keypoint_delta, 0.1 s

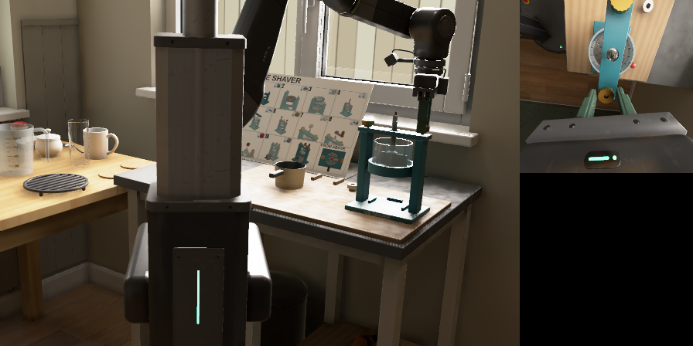R 379 271 1417, 0 100 0, 37 0 93, 37. Base. Camera 505, 1 27 96, 100 -3 0

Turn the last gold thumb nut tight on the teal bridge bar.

R501500501528499495473499502 B500500500
